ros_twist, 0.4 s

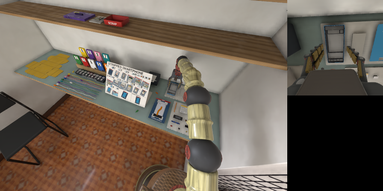R 787 344 855, 0 1 -100, 15 -99 -1, 86. Camera 45 235 1609, 52 31 -79, 52 -86 0

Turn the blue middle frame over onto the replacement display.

twist: {linear: {x: 0.003, y: 0.000, z: -0.045}, angular: {x: 0.00, y: 0.00, z: 0.00}}
gripper: {position: 0.086}
